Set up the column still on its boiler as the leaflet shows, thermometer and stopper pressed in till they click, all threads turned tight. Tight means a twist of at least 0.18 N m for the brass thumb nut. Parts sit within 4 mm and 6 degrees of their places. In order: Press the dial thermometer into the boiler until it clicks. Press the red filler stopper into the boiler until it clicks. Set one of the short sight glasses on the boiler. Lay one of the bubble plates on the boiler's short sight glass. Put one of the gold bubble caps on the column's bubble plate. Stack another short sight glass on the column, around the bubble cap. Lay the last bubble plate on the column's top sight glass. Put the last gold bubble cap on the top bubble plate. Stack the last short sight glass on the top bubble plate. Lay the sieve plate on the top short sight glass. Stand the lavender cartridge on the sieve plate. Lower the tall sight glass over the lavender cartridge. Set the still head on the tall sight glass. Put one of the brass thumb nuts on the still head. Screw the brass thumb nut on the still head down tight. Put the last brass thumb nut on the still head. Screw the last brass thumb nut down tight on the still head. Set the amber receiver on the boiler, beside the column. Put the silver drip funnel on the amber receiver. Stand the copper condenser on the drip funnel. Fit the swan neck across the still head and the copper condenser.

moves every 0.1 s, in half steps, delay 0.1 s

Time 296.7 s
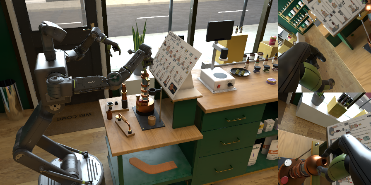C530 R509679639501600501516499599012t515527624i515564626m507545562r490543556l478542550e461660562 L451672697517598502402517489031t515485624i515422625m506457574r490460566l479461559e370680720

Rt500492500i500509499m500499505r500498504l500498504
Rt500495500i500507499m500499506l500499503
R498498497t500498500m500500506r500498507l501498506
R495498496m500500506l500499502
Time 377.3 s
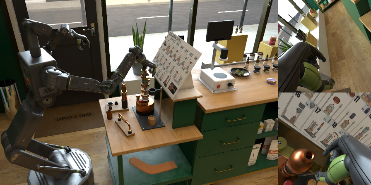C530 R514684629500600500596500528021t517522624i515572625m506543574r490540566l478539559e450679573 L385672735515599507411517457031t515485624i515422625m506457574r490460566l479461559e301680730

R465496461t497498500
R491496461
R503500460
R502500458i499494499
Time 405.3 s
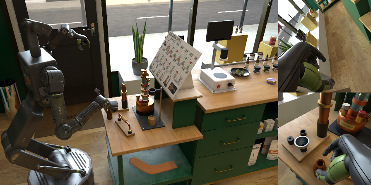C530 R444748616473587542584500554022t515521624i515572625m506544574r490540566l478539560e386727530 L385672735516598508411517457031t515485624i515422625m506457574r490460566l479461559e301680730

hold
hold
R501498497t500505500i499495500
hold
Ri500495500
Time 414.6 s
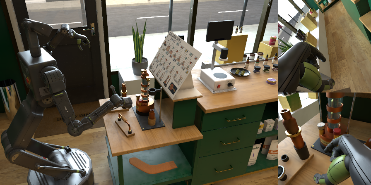C530 R465736617470577556587498550039t515510624i515584625m506543574r490540566l479539560e400727538 L385672735516599508411517457031t515485624i515422625m506457574r490460566l479461559e301680730

R428532561502482503500
R437532558502484503500
R448528548502488503500
R460522538502490503500
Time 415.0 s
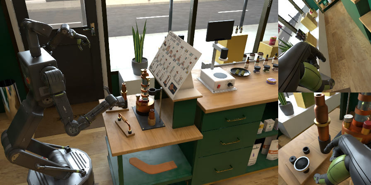C530 R453742629462576553581499559039t515510624i515584625m506543574r490540566l479539560e396730542 L385672735516599507411517457031t515485624i515422625m506457574r490460566l479461559e301680730

R478512521
R493502507
hold
hold
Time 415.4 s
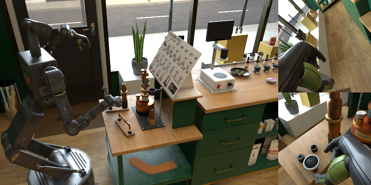C530 R448745633460575552579500561039t515510624i515584625m506543574r490540566l479539560e394731545 L385672735516598507411517457031t515485624i515422625m506457574r490460566l479461559e301680730

hold
hold
R499498496
R501498494
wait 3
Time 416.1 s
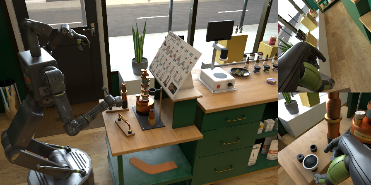C530 R449745632460575553579500561039t515510624i515584625m506543574r490540566l479539560e394731544 L385672735516598507411517457031t515485624i515422625m506457574r490460566l479461559e301680730

R486508516500496500500
R476520532501494502500
R473522536501494502500
R476516530501494502500
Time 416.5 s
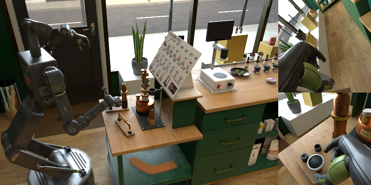C530 R445748638457574551577500564039t515510624i515584625m506543574r490540566l479539560e393732548 L385672735516599507411517457031t515485624i515422625m506457574r490460566l479461559e301680730

R485506514
R495500503
hold
Rt500506500i500495500
hold
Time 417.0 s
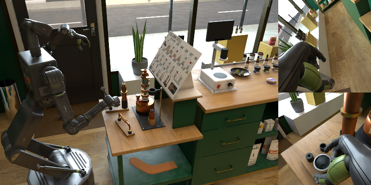C530 R443749640456574551576500565039t515510624i515584625m506543574r490540566l479539560e393733549 L385672735516598507411517457031t515485624i515422625m506457574r490460566l479461559e301680730

Ri500495500
Rt500504500i500495500
Ri500495500
Rt501503500i500495500
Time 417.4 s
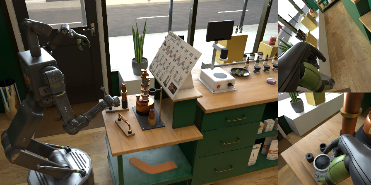C530 R443749640456574551576500565029t515516624i515577625m506543574r490540566l479539560e393733549 L385672735516598507411517457031t515485624i515422625m506457574r490460566l479461559e301680730

Rt501504500i500495500
Rt500502500i500497500
Rt500510498i501490498m500500498r500500498l500501498
Rt501518496i502483496m500500497r500500497l501500497
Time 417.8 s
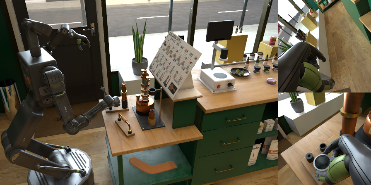C530 R443749640456574551576500565027t515517625i515575626m506543574r490540566l479539560e393733549 L385672735516598507411517457031t515485624i515422625m506457574r490460566l479461559e301680730

Rt501520496i502481496m500500497l501501497
Rt501521496i502480496m500500497r500500497l501501497
Ri502480495m500500497r500500497
Rm500500497l500500498
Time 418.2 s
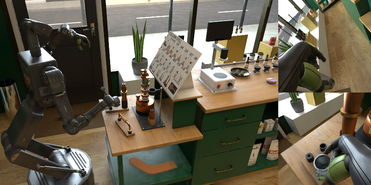C530 R443749640456574551576500565024t514519624i515573625m506543569r490540561l479540555e393733549 L385672735516598507411517457031t515485624i515422625m506457574r490460566l479461559e301680730

Rm500500497r500500497l500500498
R501494497
R501472497m500500497r500501497l500501498
R505450492502502499500
R524450470502508499500e511496491
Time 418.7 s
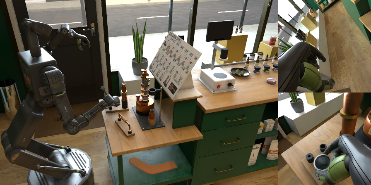C530 R443745640456574551576500565024t514519624i514573625m506543566r490541558l478541553e394732548 L385672735516599507411517457031t515485624i515422625m506457574r490460566l479461559e301680730

R545460445503516501500m500501498r500501498l500501498e507494481
R562470431504520502500
R575474428504524502500
R582476428502524503500m500501499r499501499
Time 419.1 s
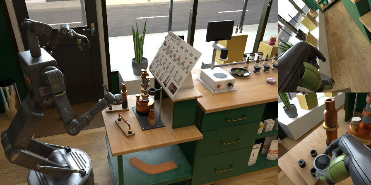C530 R454737629463573558583499555025t514519624i514573625m506544563r490542556l478542551e396730543 L385672735516598507411517457031t515485624i515422625m506457574r490460566l479461559e301680730

R584478431501524502500
R588478433503524501500
R589478435503524501500
R589478439501524502500
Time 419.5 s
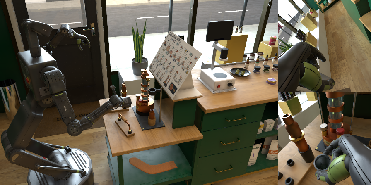C530 R473733614473571565592500539025t514519624i514573625m506545563r490542556l478542551e403727540 L385672735516598507411517457031t515485624i515422625m506457574r490460566l479461559e301680730

R591476441501524502500
R593474445500524500500
R594474451499524498500e548476512
R595476462499522498500
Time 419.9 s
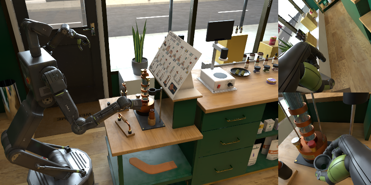C530 R494728603484570569597500523025t514519624i514573625m506545563r489542556l478542551e413722540 L385672735516598508411517457031t515485624i515422625m506457574r490460566l479461559e301680730

R595474469496520498500
R586476485494516499500
R572480496494514499500
R550492503494510499500
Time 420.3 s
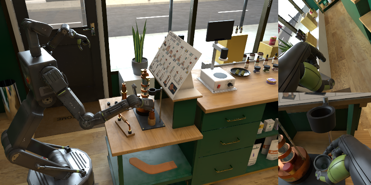C530 R514723597493572569600501510025t514519624i514573625m506545563r489542556l478542551e425714545 L385672734516598508411517457031t515485624i515422625m506457574r490460566l479461559e300679730

R534500504494506499500
R516502502
hold
hold
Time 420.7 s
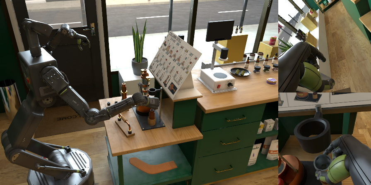C530 R521723598495574567600501506025t514519624i514573625m506545563r489542556l478542551e428712547 L385672735516598508411517457031t515485624i515422625m506457574r490460566l479461559e300679730

hold
hold
R498498501
R497498502
hold
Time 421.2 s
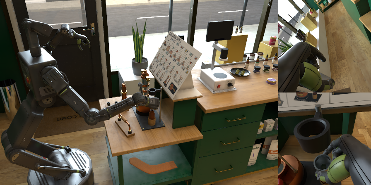C530 R520724598496574567600500506025t514519624i514573625m506545563r489542556l478542551e428712547 L385672735515599508411517457031t515485624i515422625m506457574r490460566l479461559e300679730

hold
hold
R497498499
R496500498501500497500
R496502498
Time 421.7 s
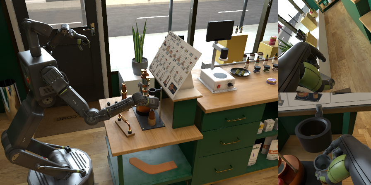C530 R520724598496574567600500506025t514519624i514573625m506545563r489542556l478542551e427713547 L385672735516599508411517457031t515485624i515422625m506457574r490460566l479461559e300679730

R497504499
R499506498
R499508498
R499508498
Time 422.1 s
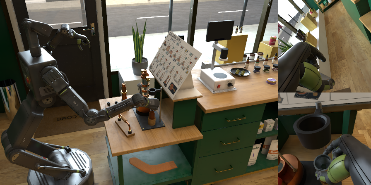C530 R520726598497574568600499506025t514519624i514573625m506545563r489542556l478542551e426713547 L385672734516599508411517457031t515485624i515422625m506457574r490460566l479461559e300679730

R497508499t500521495i503480495r500501500
R497508499
R497508499
R499508498
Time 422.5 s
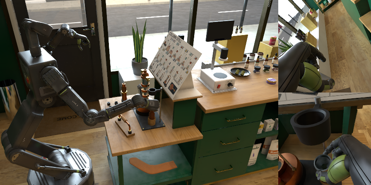C530 R520728598497574568600499506025t513519624i515573625m506545563r490543556l478542551e426714547 L385672734516598508411517457031t515485624i515422625m506457574r490460566l479461559e300679730

R499508498
R499510498
R497512499
R497496499
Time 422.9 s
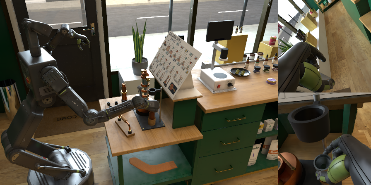C530 R520729598497573568600499506025t514519624i515573625m506545563r490543556l478542551e426714547 L385672735516598508411517457031t515485624i515422625m506457574r490460566l479461559e300679730

hold
R500498500
hold
hold
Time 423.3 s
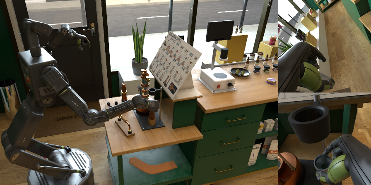C530 R520728598497574568600499506025t513519624i515573625m506545563r490543556l478542551e426714547 L385672735516599508411517457031t515485624i515422625m506457574r490460566l479461559e301679730

hold
Rt503520496
Rt502515497i502485497
Rt501505499i501495499
Rt499499500i500501500
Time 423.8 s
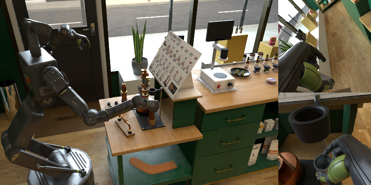C530 R520729598497574568600499506026t514519624i515573625m506545563r490543556l478542551e426714547 L385672735516598508411517457031t515485624i515422625m506457574r490460566l479461559e300679730

Rt499497500i500503500
Rt499495500i500505500
Rt500492500i500509500m500499505r500498503l500498504
Rt501495500i500507500m500498507r500497504l500499503
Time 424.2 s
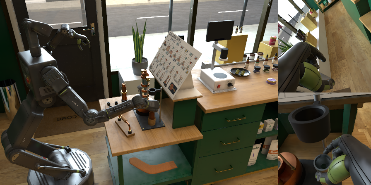C530 R520729598497574568600499506034t513513624i515579625m506545564r490543557l478541552e426714547 L385672735516599508411517457031t515485624i515422625m506457574r490460566l479461559e300679730

Ri500504500m500498507r500499505l501498506
R498494497t501500500m500500506r500499503l501500503
R497482488498498497500t501500500m500500505l500500503
R494468473494496494500r500500502l500500502
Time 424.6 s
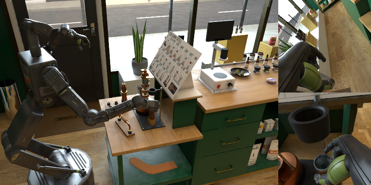C530 R520727597497574567600498506038t514511624i515583625m506543572r490540562l478540557e426714546 L385672735516599508411517457031t515485624i515422625m506457574r490460566l479461559e300679730

R481456460490494492500r500500502
R463454455488492489500t500501500i500499500r500500504l501499502
R436470468485486488500t500506500i500494500
R413486487482480488500t500505500i500495500
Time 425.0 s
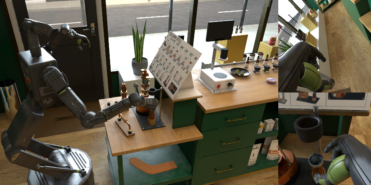C530 R512720589499580560599492513035t515512624i515582625m506543574r490540565l479539559e422714537 L385672734516598508411517457031t515485624i515422625m506457574r490460566l479461559e300679730

R413494516481474489500t500503500i500497500
R422494541482472490500t501509499i501491499m500500498r500500498l500500498
R437490560481470493500t501500500i500498500m500501500r500500501l500500501
R450484573480470494500t500506499i500493499m500500499r500500499l500500499
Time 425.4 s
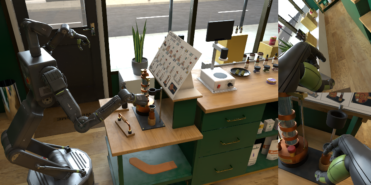C530 R495719596495588547593488534024t515519624i516573625m506543573r490540565l478539558e417715532 L385672734515599508411517457031t515485624i515422625m506457574r490460566l479461559e301679730

R462474582480470494500t499501501i499500501m500500501r500500501l500500501
R467470586480468491500t500506500i500494500
R471470588480468491500t500500501i500501501
R471472588480470491500i500501500
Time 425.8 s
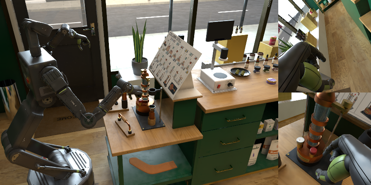C530 R488714614491595531582490556020t515522624i515571625m506543574r490540566l478539559e427710539 L385672735515599508411517457031t515485624i515422625m506457574r490460566l479461559e301679730

R471476588482470490500t500498500
R467480586482470490500
R461484580482472490500
R460488571483474489500
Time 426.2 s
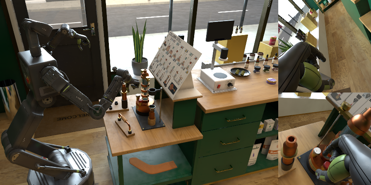C530 R483710630492598516569494572023t515520624i515573625m506543574r490540566l478539559e434706549 L385672735515599508411517457031t515485624i515422625m506457574r490460566l479461559e301679730

R462496556487478492500
R468500540491484494500
R480500520495490496500
R492498505
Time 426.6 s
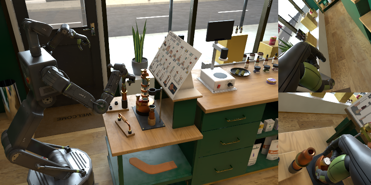C530 R475710641496600506557497582023t515520624i515573625m506543574r490540566l478539559e437704560 L385672735516598507411517457031t515485624i515422625m506457574r490460566l479461559e300679730

hold
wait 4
R499500496
hold
R501498497
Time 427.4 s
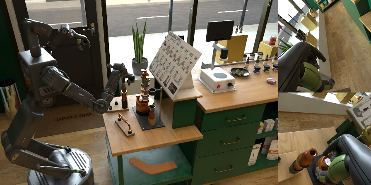C530 R475710641496600506557497582023t515520624i515573625m506543574r490540566l478539559e437704560 L385672735516599507411517457031t515485624i515422625m506457574r490460566l479461559e300679730

hold
hold
Rt500499500i500502500m500500501
Rt500492501i501508501m499501511
Rt500481502i504521502m498509532
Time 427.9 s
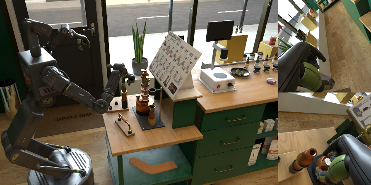C530 R476710641496600506557497582026t515519624i515576626m506543577r490540566l478539559e437704560 L385672735516598507411517457031t515485624i515422625m506457574r490460566l479461559e300679730

Rt500476500i505524500m497537547
Rt500477498i506522498m500558539
Rt500484497i505512497m502553518
Rm503527503
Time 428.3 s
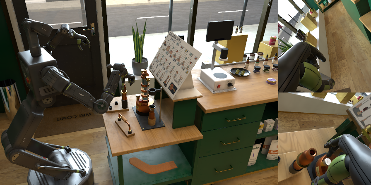C530 R476710641496600506557497582093t515491624i522603625m505595626r490540566l478539559e437704560 L385672735516598507411517457031t515485624i515422625m506457574r490460566l479461559e300679730

Ri502503499m501511499
hold
R492500505499496498500t500511501i500489501m500489499
R479504523495490496500i500488501m500489500
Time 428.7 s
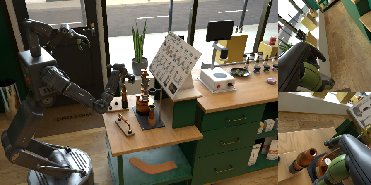C530 R475710641497600506556497583096t515490624i524602625m506603626r490540566l478539559e437704560 L385672735516598507411517457031t515485624i515422625m506457574r490460566l479461559e300679730

R470506531492488495500t500515501i500489500m500489500
R471506529492488495500t500512500i500491499m500488500
R479504519495492496500t500513500i500490500m500488500
R490500507t500513500i500489500m500488500
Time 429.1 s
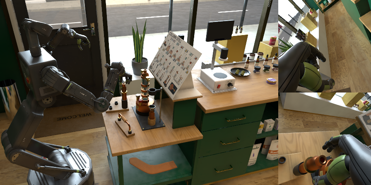C530 R470712647500600500549500587064t515507624i523587625m506586625r490540566l478539559e438704565 L385672735516599507411517457031t515485624i515422625m506457574r490460566l479461559e300679730

Rt500512500i500488500m500488500
R499498496500498500500t500510500i500488500m500489500
Rt500502500i500495500m500495500
Rt500502500i500495500m500495500
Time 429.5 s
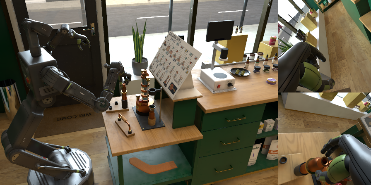C530 R469712647500600500549500587039t515519624i523573626m506573625r490540566l478539559e438704565 L385672735516598508411517457031t515485624i515422625m506457574r490460566l479461559e300679730

Rt500503500i500494500m500495500
Rm500495500
Rt500504500i500494500m500495500
Rt500505500i500494500m500495500
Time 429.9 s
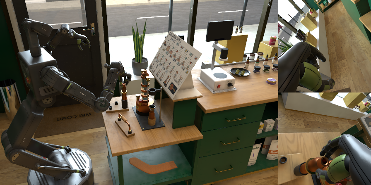C530 R469712647500600500549500587030t515522624i523567626m506568626r490540566l478539559e438704565 L385672735516598507411517457031t515485624i515422625m506457574r490460566l479461559e300679730

Rt500505500i500494500m500495500
Rt500505500i500494500m500495500
Rt500505500i500494500m500495500
Rt500505500m500495500
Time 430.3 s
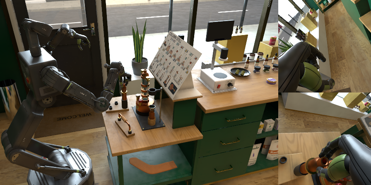C530 R469712647500600500549500587019t515527625i524561626m506562626r490540566l478539559e438704565 L385672735516598507411517457031t515485624i515422625m506457574r490460566l479461559e300679730

Rt500500499i500499500m500494500
Rt500503499i500496499m500499499
Rt501512497i499493498m500496498r500500499l501500499
Rt502521494i498490496m500494496r500500497l501500497
Rt502519495i498491497
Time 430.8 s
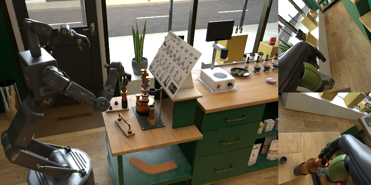C530 R469712647500600500549500587017t515527625i524559626m506560625r490540565l479539559e438704565 L385672735516599507411517457031t515485624i515422625m506457574r490460566l479461559e300679730

Rm500492497r500500497
Rt502518495r500500497l501501497
Ri498490497m499491497
Rt502519494m499491496r500500497
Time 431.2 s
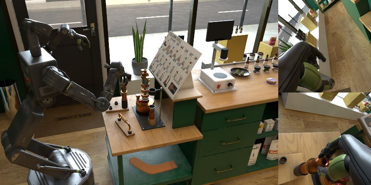C530 R469712647500600500549500587016t515528624i524559626m507560626r490540561l479540555e438704565 L385672735516598507411517457031t515485624i515422625m506457574r490460566l479461559e300679730

Ri498490496r500501497l500500498
Rt503520494l500500498
Rr500501498
Rt503521494m500491496r500501498l500501498
R499486498i498489496
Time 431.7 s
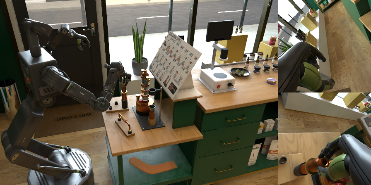C530 R469712647500600500549500587016t514528624i524558626m506560625r490541558l479540552e438704565 L385672735516598507411517457031t515485624i515422625m506457574r490460566l479461559e300679730

R499464498t503522493m500490495r500501499
R499440498t503523493i498488496r499501499l500501499
R499428498
R499430498r500501499l500501500
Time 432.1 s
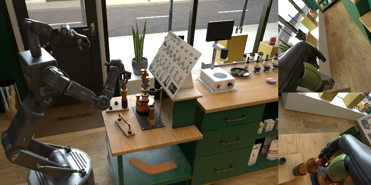C530 R470704647500600500549500587016t515529625i524559626m507560625r490542556l478541551e441699568 L385672735516599507411517457031t515485624i515422625m506457574r490460566l479461559e300679730

R498438497m499489495
R498444497
R501448497
R503450493
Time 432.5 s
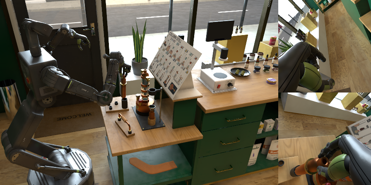C530 R469692647500600500549500587015t515529624i525559626m506560625r490543556l478542551e444693572 L385672735516598508411517457031t515485624i515422625m506457574r490460566l479461559e300679730

R506446484502502499500
R514444470504504499500e517466482
R520444458506504498500e516468466
R527448449508506497500e513472461
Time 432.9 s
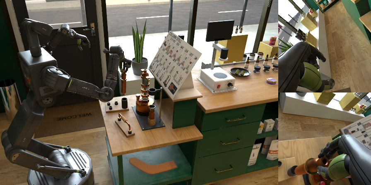C530 R472681643500600502550498587015t515529624i525559626m506559625r490543556l478542551e447686569 L385672735516599507411517457031t515485624i515422625m506457574r490460566l479461559e300679730

R531450442508508497500e511472450
R532454439508508497500e509470444
R533456438508508497500e505476449
R535458439508508497500
